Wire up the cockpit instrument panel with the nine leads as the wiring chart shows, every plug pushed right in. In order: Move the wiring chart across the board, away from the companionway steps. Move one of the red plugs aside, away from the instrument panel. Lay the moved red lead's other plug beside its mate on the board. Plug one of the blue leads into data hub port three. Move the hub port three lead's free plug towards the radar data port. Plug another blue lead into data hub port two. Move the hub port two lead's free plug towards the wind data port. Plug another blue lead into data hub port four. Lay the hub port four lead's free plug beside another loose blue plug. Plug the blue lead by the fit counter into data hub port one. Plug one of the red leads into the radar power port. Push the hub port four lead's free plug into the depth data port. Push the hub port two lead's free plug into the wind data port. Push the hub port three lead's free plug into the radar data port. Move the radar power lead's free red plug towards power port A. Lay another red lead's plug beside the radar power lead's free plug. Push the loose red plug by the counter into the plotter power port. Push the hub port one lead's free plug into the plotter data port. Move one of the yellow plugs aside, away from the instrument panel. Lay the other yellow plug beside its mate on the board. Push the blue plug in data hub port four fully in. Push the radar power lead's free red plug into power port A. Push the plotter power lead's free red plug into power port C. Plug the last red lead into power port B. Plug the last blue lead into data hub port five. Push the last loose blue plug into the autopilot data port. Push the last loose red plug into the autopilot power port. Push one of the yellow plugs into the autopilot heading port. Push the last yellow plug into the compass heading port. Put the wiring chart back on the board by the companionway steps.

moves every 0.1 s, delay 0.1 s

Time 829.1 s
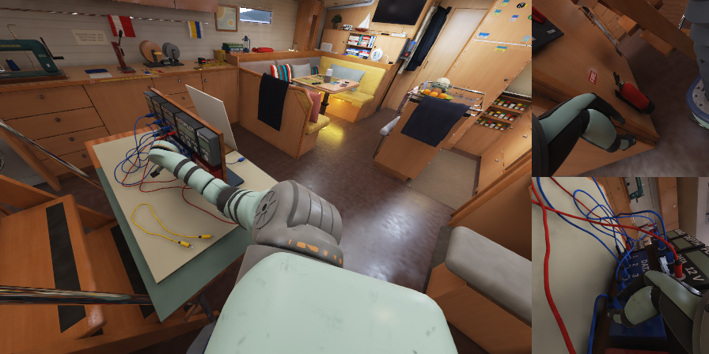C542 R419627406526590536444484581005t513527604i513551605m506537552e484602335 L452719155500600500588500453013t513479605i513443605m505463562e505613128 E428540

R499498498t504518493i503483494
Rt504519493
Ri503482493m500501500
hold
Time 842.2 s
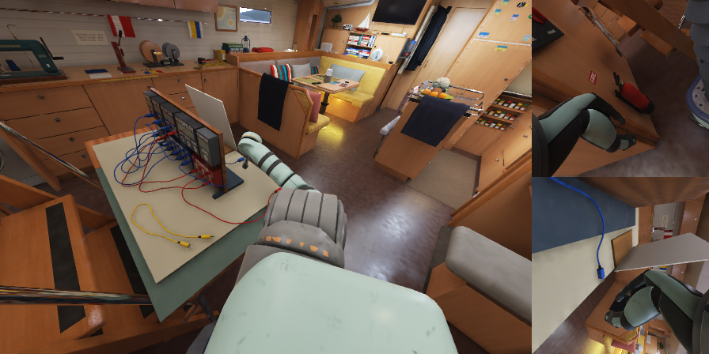C542 R493623429545576547427501569012t513522604i513557605m505536562e539601341 L451719155500600500588500453013t513479605i513443605m505463562e504613128 E428540

R468513529501502500500
R475517520
R483519511
R492516505
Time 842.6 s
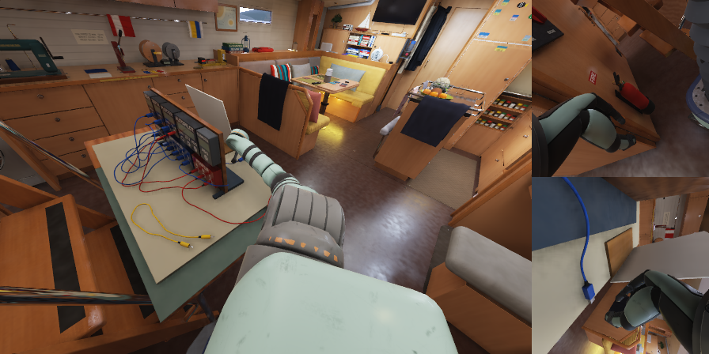C542 R481629442546576546429500570012t513522604i513557605m505536562e523597348 L452719155500600500588500453013t513479605i513443605m505463562e505613128 E428540

R497512500
R499506498
hold
hold
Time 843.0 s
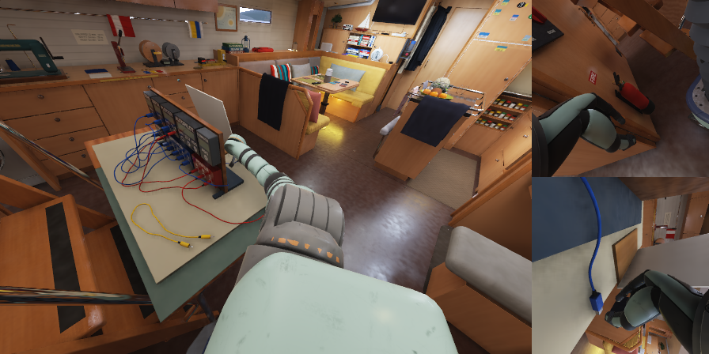C542 R479635443546575547429500570012t513522604i513557605m505536562e519597348 L452719155500600500588500453013t513479605i513443605m505463562e504613128 E428540

R499499499500501500500
hold
R500498499500500500500
hold
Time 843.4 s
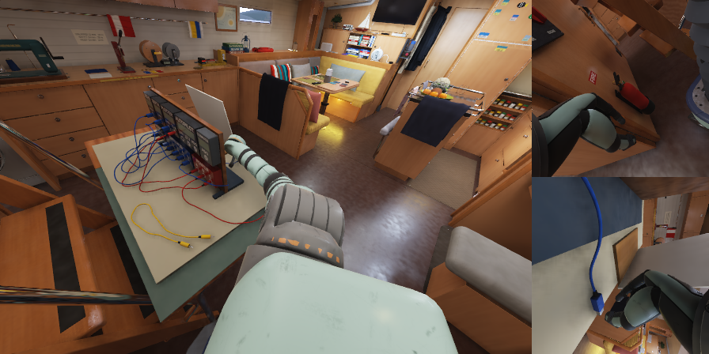C542 R479635443546575546429500571012t513522604i513557605m505536562e518597348 L452719155500600500588500453013t513479605i513443605m505463562e504613128 E428540

hold
R500503499
R500509499
R499512498500501500500
R499513498
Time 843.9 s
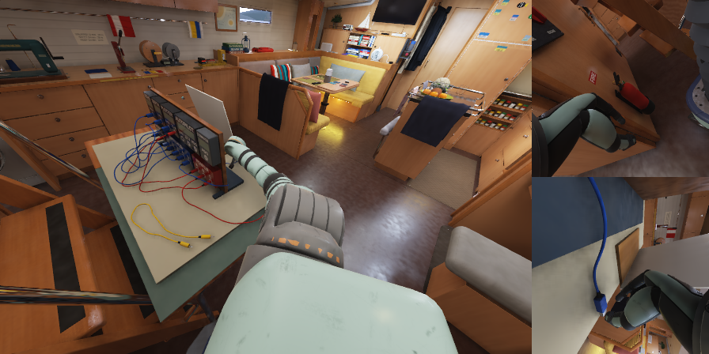C542 R479638443546575546429500571012t513522604i513557605m505536562e518598348 L452719155500600500588500453013t513479605i513443605m505463562e504613128 E428540

R500511499
R500507499
hold
hold
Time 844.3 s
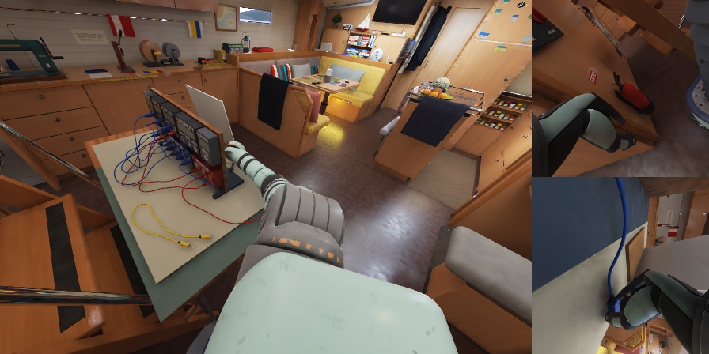C542 R479643443547575546430500571012t513522604i513557605m505536562e516599348 L452719155500600500588500453013t513479605i513443605m505463562e504613128 E428540

Rt500502500i500498500
Rt500504500i500496500
hold
Rt501504500i501495500
Rt501504500i501494500
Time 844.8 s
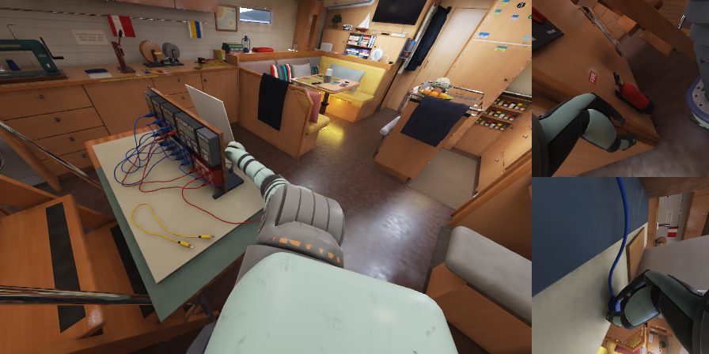C542 R478643443547575546430500571009t512524604i512556605m505536562e516599348 L452719155500600500588500453013t513479605i513443605m505463562e504613128 E428540

Rt501504500i501494500
Rt500504500i501492499
Rt500502500i501491499
Rt500505498i501491497
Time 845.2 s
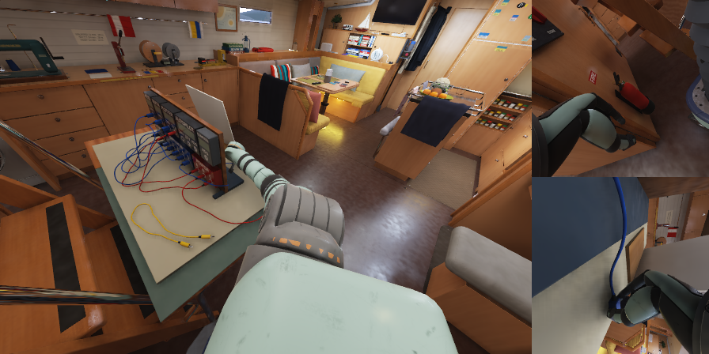C542 R478643443547575546430500571005t513528605i513554606m505536562e516599348 L452719155500600500588500453013t513478605i513443605m505463562e504613128 E428540

Rt501511496i502486495m500500498
Rt502517494i503481493m500500497
Rt502516494i503482493
Rm500500497
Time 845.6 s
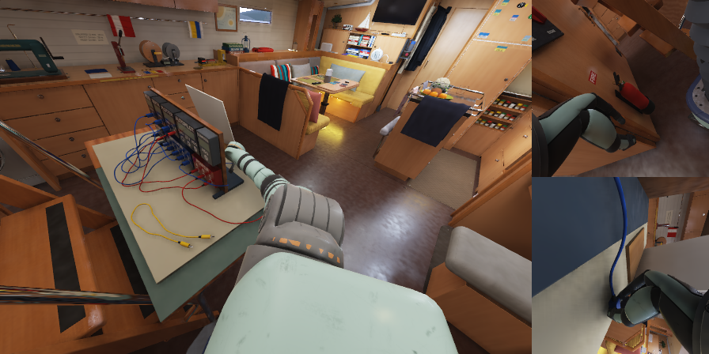C542 R478643443547575546430500571003t513528604i513552606m505537561e516599348 L452719155500600500588500453013t513479605i513443605m505463562e504613128 E428540

Rm500500497
hold
hold
R501497499m500500497
R501493499
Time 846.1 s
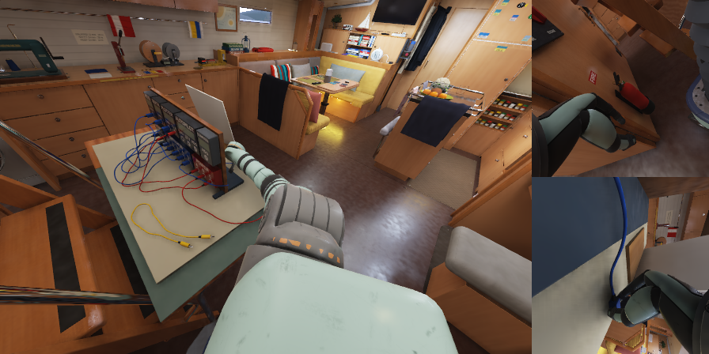C542 R478643443547575546430500571003t513529604i513552606m505537557e516599348 L452719155500600500588500453013t513479605i513443605m505463562e504613128 E428540

R500487500t502513496i503485495
R500483500t501508498i502490497m500500498
R500482499t501507498i502492497m500501498
R501485499m500501499
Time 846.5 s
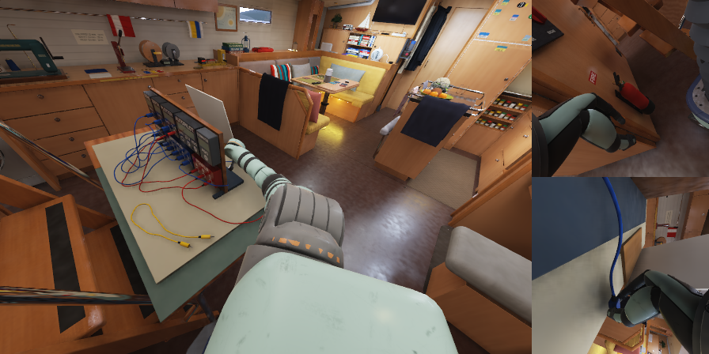C542 R478639443547576546430500571004t513528604i514551606m506537554e517598348 L452719155500600500588500453013t513479605i513443605m505463562e504613128 E428540

R501491499i501492498
R500495499i500492498
hold
hold
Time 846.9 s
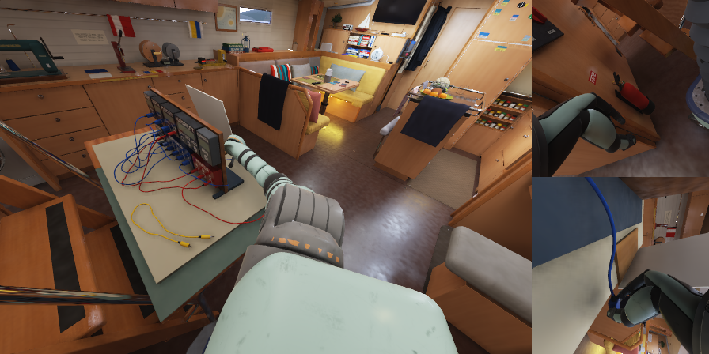C542 R479635443547576546430500571005t513528604i514552606m506538553e518598348 L452719155500600500588500453013t513479605i513443605m505463562e504613128 E428540

hold
R504495496
R509492492
R515487486501499500500
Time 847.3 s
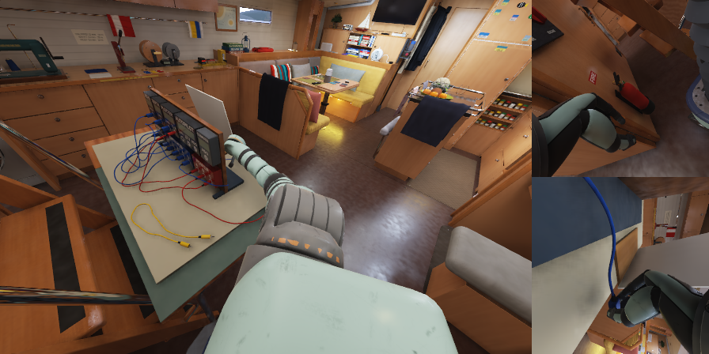C542 R479635442547575546430500571004t513528604i513552606m506538553e519598348 L452719155500600500588500453013t513479605i513443605m505463562e505613128 E428540

R521483481501498499500t501509497i501491497
R525480478500497499500t501510497i502489497
R526479475t501512496i502487496
R523481471t501513496i502486495
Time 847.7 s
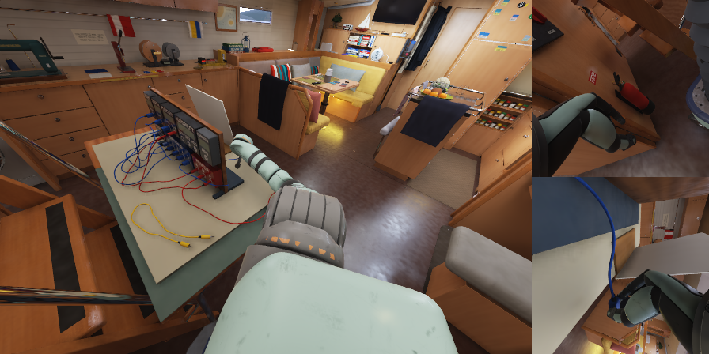C542 R487629435546575548428500569004t513528604i513552606m506538553e532601344 L452719155500600500588500453013t513479605i513443605m505463562e504613128 E428540

R519485468501501499500t502515495i503484494e529505484
R515490465501503499500t502517494i503483493
R510494462500505500500i503484494
R507497459499506500500
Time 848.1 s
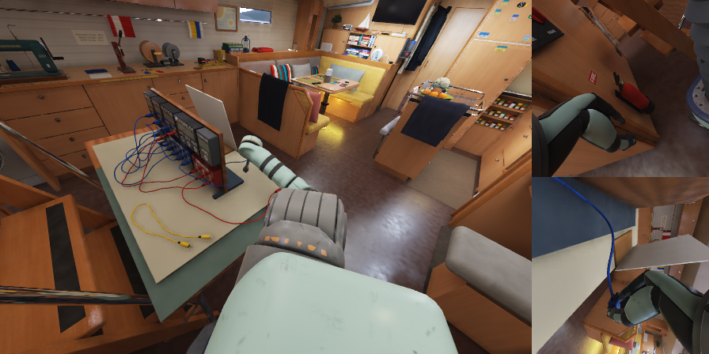C542 R496623421546574549428499570004t513528604i513551606m506538553e545604337 L451719155500600500588500453013t513479605i513443605m505463562e504613128 E428540

R506498458499507499500t502516494
R505498458500507499500
R505498458500507500500
R504498458499507500500
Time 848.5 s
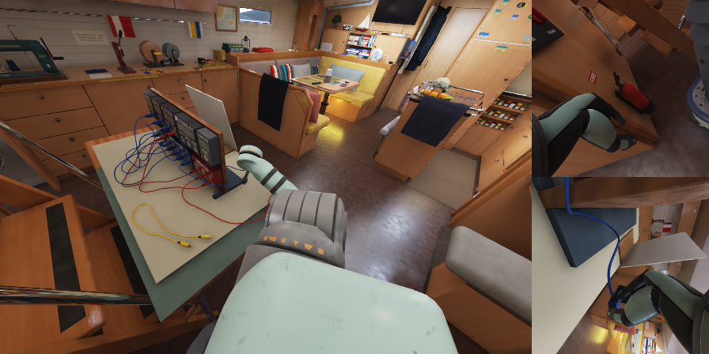C542 R499622403550574544435499576004t513528604i514551606m506538553e548611326 L451719155500600500588500453013t513478605i513443605m505463562e504613128 E428540

R501498459499507499500
R494497461499508499500
R487497463500509500500e472519481
R479498466500509500500e464518483
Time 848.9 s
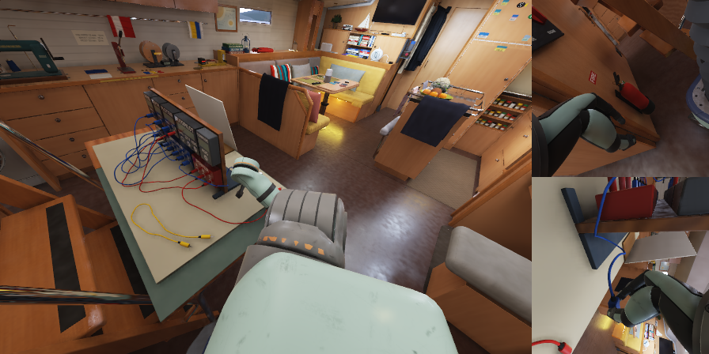C542 R500621387554574539441499581004t513528604i514551606m506538553e544620315 L451719155500600500588500453013t513479605i513443605m505463562e504613128 E428540

R474498467499509499500e455518482
R471497467499510499500e451515481
R471496468500510500500
R471496468500509500500
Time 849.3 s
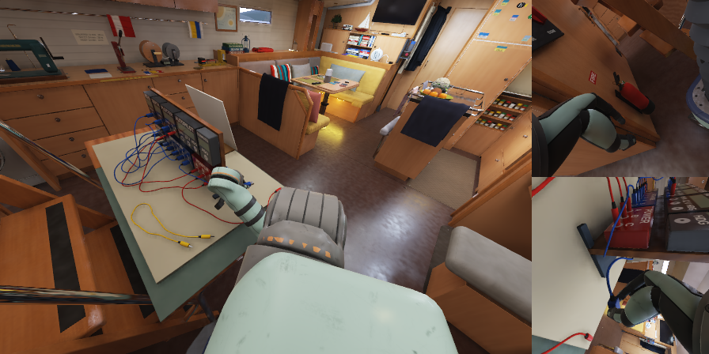C542 R490620370559574531455500589004t513528604i514551606m506538553e527627307 L452719155500600500588500453013t513479605i513443605m505463562e504612128 E428540

R471496469499509499500
R470495472499507499500
R468493476500505500500t502514496i501486495m500500499
R466490482500502500500t503512496i501488496
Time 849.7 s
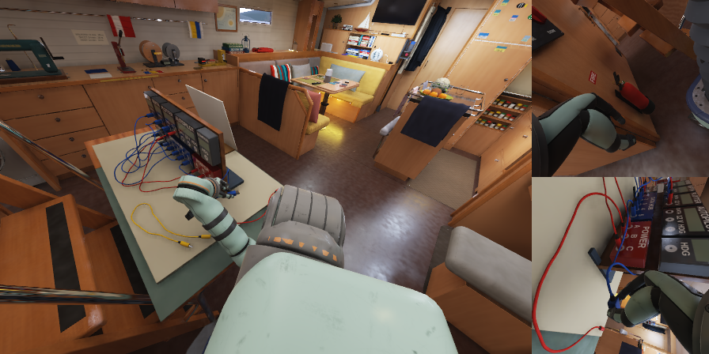C542 R477618357563574523466500594004t513528604i514551606m506538553e508629297 L452719156500600500589500453013t513479605i513443605m505463562e505613128 E428540

R464487488499498500500t503514495i502486495
R463485493500496500500t502513496i502488496e469491503
R462484495500495500500t501511497i502490497e471489506
R463484498500494500500t500510497i501491497
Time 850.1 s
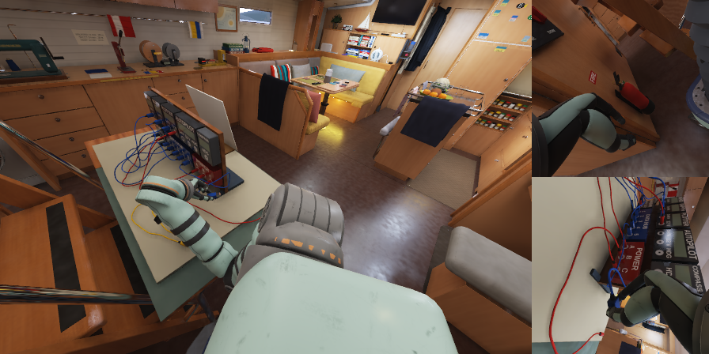C542 R461613351563574523465500594004t515528604i513551606m506538552e493626295 L452719156500600500588500453013t513479605i513443605m505463562e505613128 E428540

R464485501500493501500t500508498i501493498
R466486508500493501500t500510497i501491497
R468487515500492500500t501511496i502489496
R470489522500491501500t501513496i502487496
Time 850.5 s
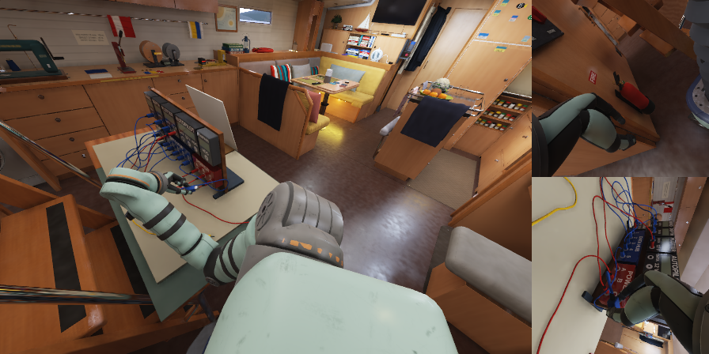C542 R445607352561574529457500590004t514528604i513552606m506538552e481620299 L452720156500600500588500453013t513478605i513443605m505463562e505613129 E428540

R471490526500490501500t501515495i502486495e490486530
R472490528500490501500t501516494i503484494
R472490529500490501500t501516494i503483494
R473489529500490501500
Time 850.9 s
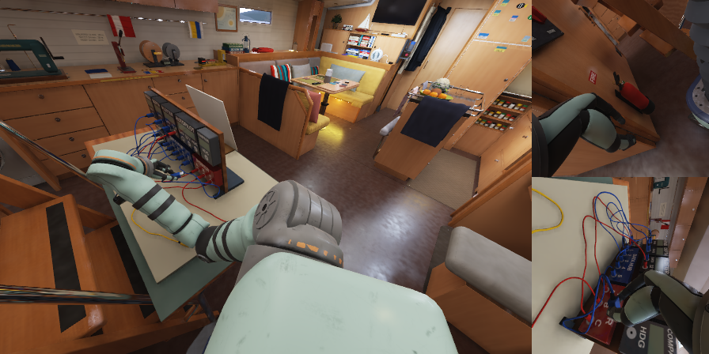C542 R431603363557574537445500584004t514528604i513552606m506538552e475613310 L452719155500600500588500453013t513479605i513443605m505463562e505613128 E428540

R474490528500490501500
R477492529500491502500
R481493531500492502500
R485495533499494501500e501479528
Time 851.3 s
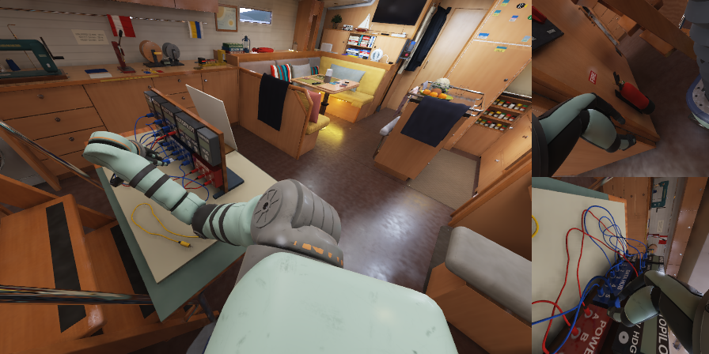C542 R419599375551574544435501576003t514529604i513552606m506538552e471604322 L452719155500600500588500453013t513479605i513443605m505463562e505613128 E428540

R488497534499496501500
R491498534500497502500
R493498533500497502500
R497497529500497502500
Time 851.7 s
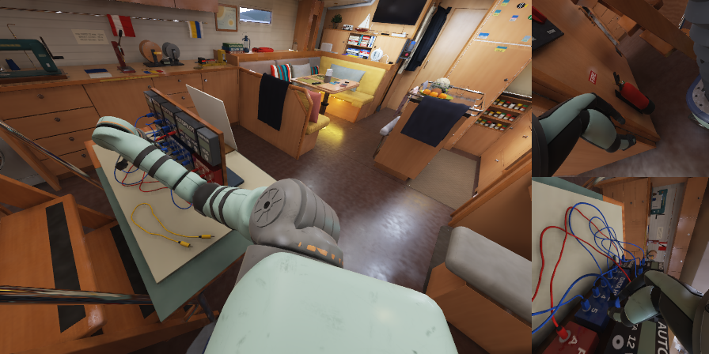C542 R413598388549574546431501572003t514529604i513552606m506538552e470594332 L452719155500600500588500453013t513479605i513443605m505463562e505612128 E428540

R502498525
R506499519500498501500
R508499513
R507498508t500511497i502487496
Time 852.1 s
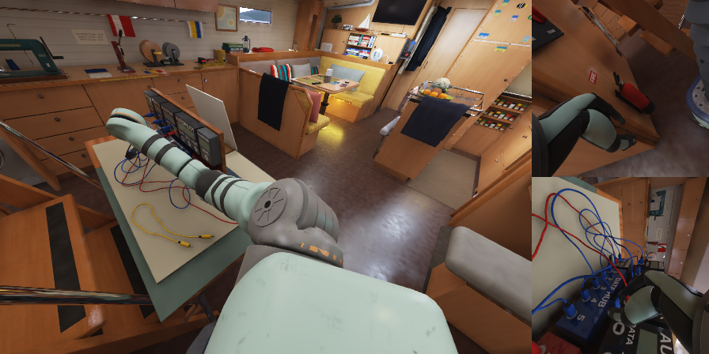C542 R412598400547575547429501570003t514529604i513552606m506538552e472589337 L452719155500600500588500453013t513479605i513443605m505463562e505612128 E428540

R505498505t500507498i501492497
R503498502m500500501
R502498500
Ri501492498
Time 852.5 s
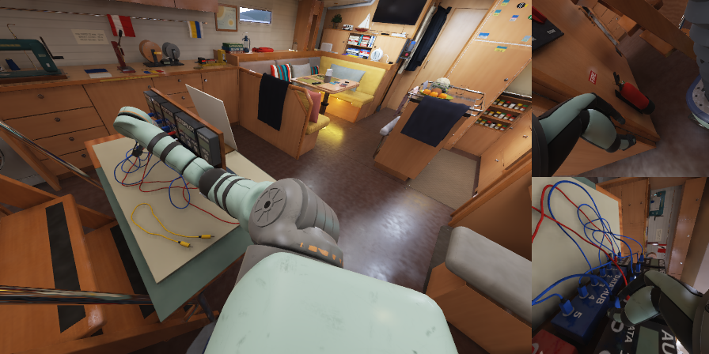C542 R414598404546575547428500570004t513528604i513552606m506538552e473589339 L452719155500600500588500453013t513479605i513443605m505463562e505612128 E428540

hold
hold
hold
R503498501499500502500
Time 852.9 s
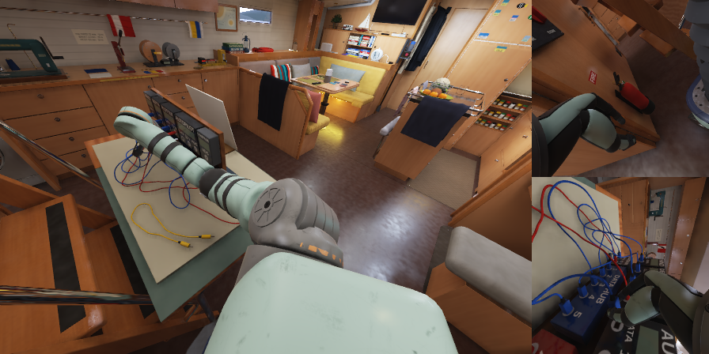C542 R414598404546575547428500570004t513528604i513552606m506538553e473589339 L452719155500600500588500453013t513479605i513443605m505463562e505612128 E428540

R505498503499500503500
R507498505498499504500
R508498506497499506500
R508497505498499505500
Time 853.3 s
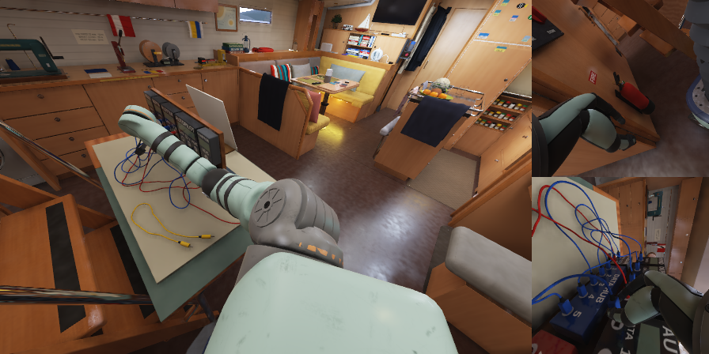C542 R416598405542578546428499569004t513528604i513552606m506538553e475590340 L452719155500600500588500453013t513479605i513443605m505463562e505612128 E428540

R507497504499499503500
R505498504
R504498504
R504498503
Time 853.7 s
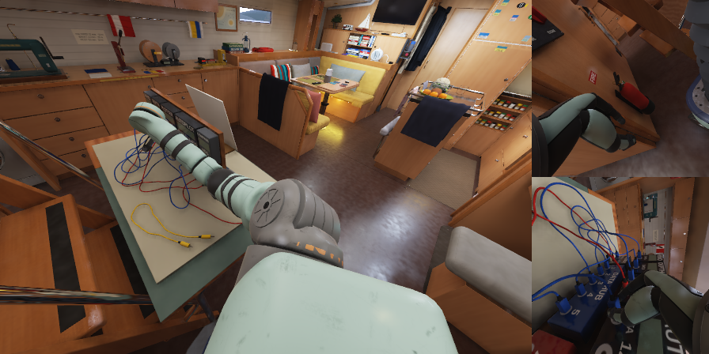C542 R418598407538581545427496568004t513528604i513552606m506538553e478590341 L452719155500600500588500453013t513479605i513443605m505463562e505612128 E428540

R504498502t500509497i501490497
Rt500511496i501488496
Rt500513496i502486496
Rt500514495i502484495
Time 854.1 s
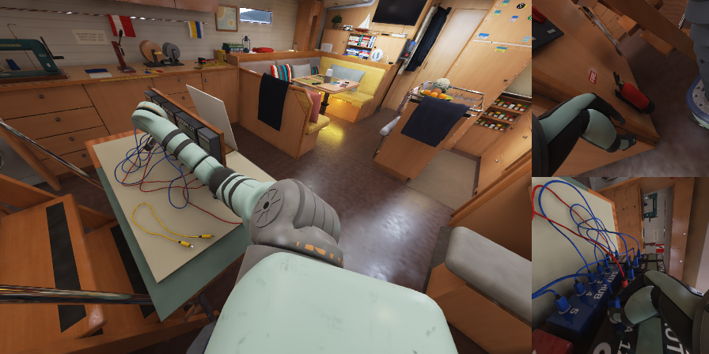C542 R419597408538581545427496568004t514529604i513552606m506538553e479590342 L452719155500600500588500453013t513479605i513443605m505463562e505612128 E428540

Rt500515495i503483494
Rt500517494i503481493
hold
hold
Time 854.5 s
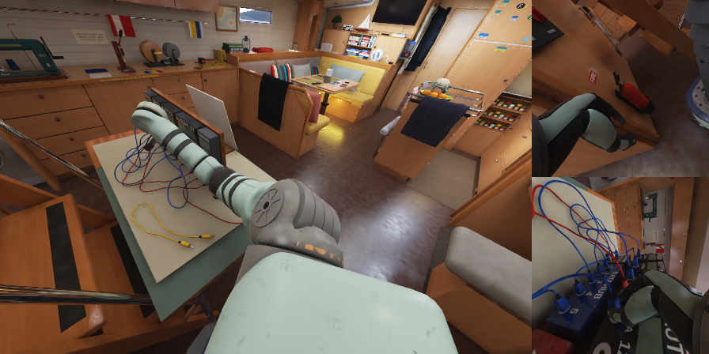C542 R419597408538581545427496568003t514529604i513551606m506538553e479590342 L452719155500600500588500453013t513479605i513443605m505463562e505612128 E428540

hold
hold
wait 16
R503500500t500521491i504478490
R504501500t502532483i507467481
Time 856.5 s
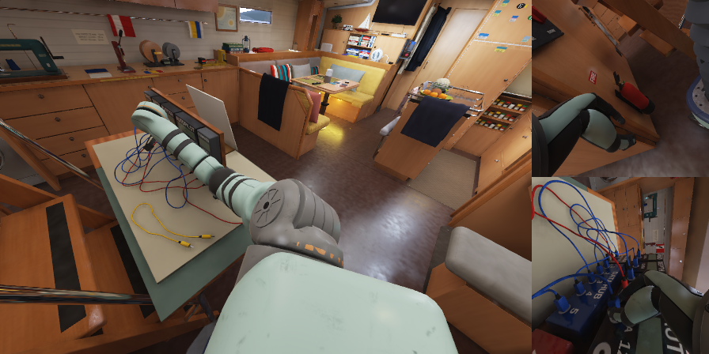C542 R419597408538581545427496568003t514529604i513551606m506538553e479590342 L452719155500600500588500453013t513478605i513443605m505463562e505612128 E428540

Rt504535479i508464477
R504500502t504536479i507464477
R505500503
R506499504
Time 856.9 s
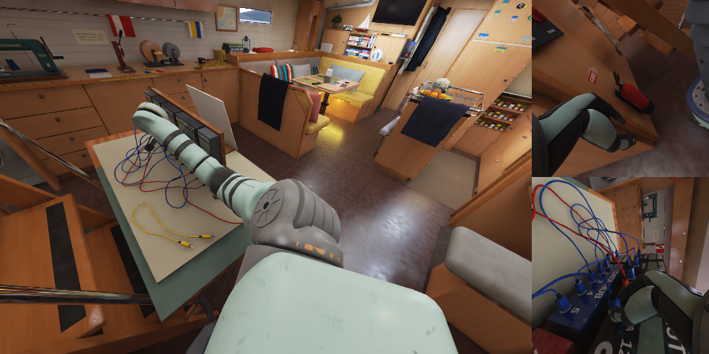C542 R419598408537581545427496568002t513530604i513551606m506538553e480591342 L452719155500600500588500453013t513479605i513443605m505463562e505612128 E428540

R507499505
R507500505
R507500504
hold
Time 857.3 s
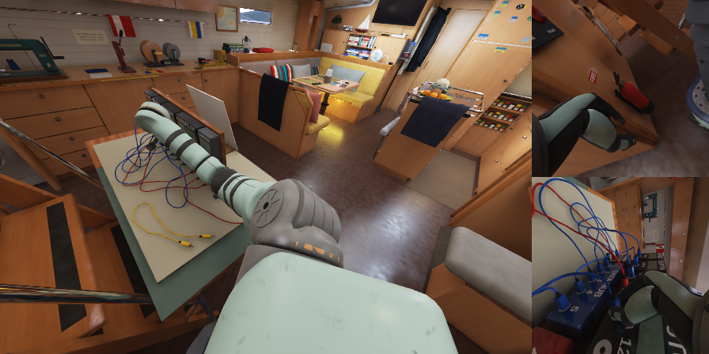C542 R420598409537581545427496568002t513530604i514551606m506538553e481591343 L452719156500600500588500453013t513478605i513443605m505463562e506612129 E428540

R506500504
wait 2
R507500505
R509500507
R510501508
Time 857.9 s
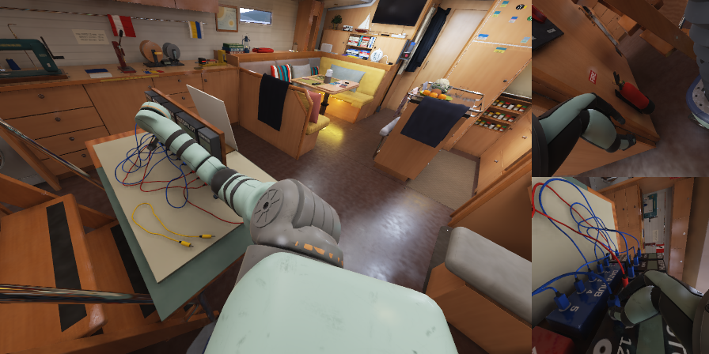C542 R421598409537581545427496568002t514530604i514551606m506538553e481591343 L453719156500600500589500453013t513478605i513443605m505463562e506612129 E428540

R510501508
hold
hold
hold
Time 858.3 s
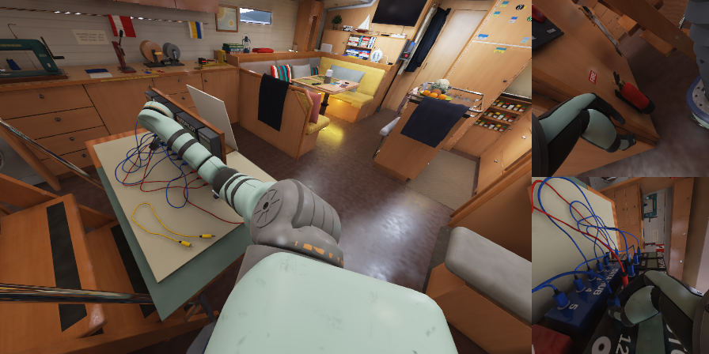C542 R422598410537581545427496568002t514530604i514551606m506538553e482591343 L453719156500600500589500453013t513479605i513443605m505463562e506612129 E428540

hold
R505501503
R503501501
hold
R504500502
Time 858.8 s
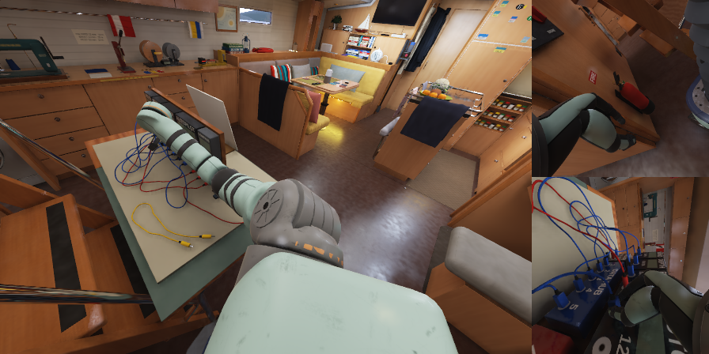C542 R421598410537581545427496568002t513530604i513551606m506538553e481591343 L452719156500600500589500453013t513478605i513443605m505463562e506612128 E428540

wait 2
R503499501
R501498499500500500500t502527486i505470484
Rt501510497i502489497
Rt500499500i500501500
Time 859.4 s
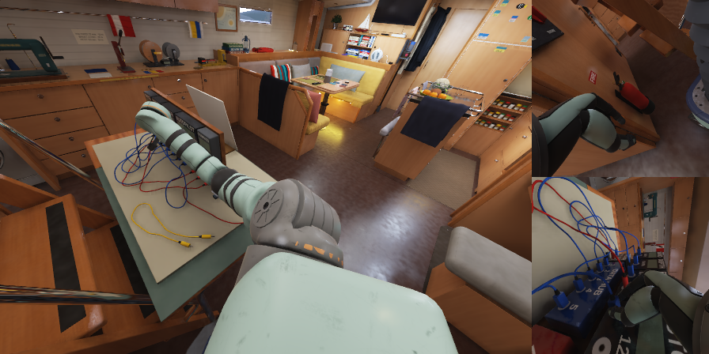C542 R421598409537581545427496568002t513530604i513551606m506538553e481591342 L452719155500600500588500453013t513479605i513443605m505463562e505612128 E428540

Rt500499500
Rt500498500i499501500
Rt500498500i500501500
Rt500494500i500504499m500500501
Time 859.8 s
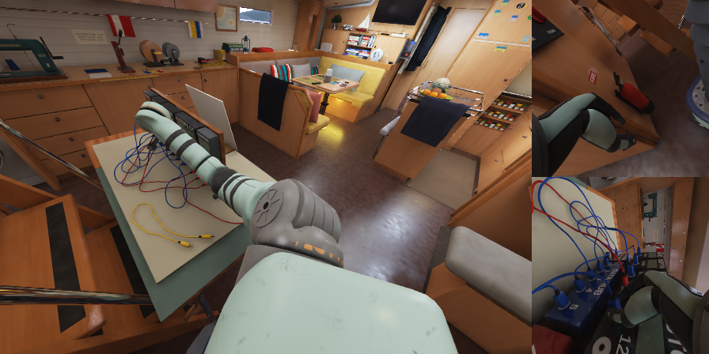C542 R420598409537581545427496568006t513527604i513554606m506538553e480591342 L452719155500600500588500453013t513479605i513443605m505463562e505612128 E428540

Rm500499504
Rt500496500m500500505
Ri499500500m500500505
R500498499m500500505
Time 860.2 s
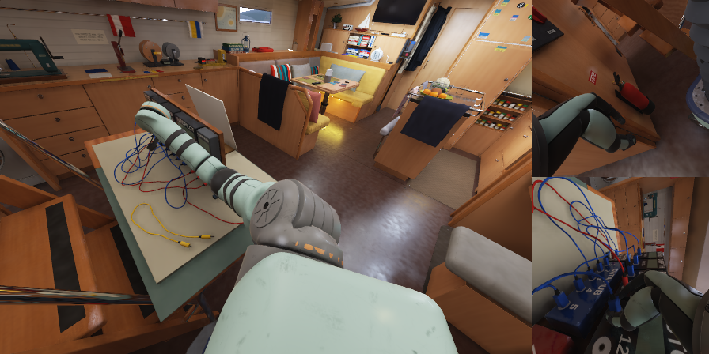C542 R420598409537581545427496568013t513522604i513558605m506537557e480591342 L452719155500600500588500453013t513479605i513443605m505463562e505612128 E428540

R499495497m500499504
R497490495
R493486490
R488483485501500499500
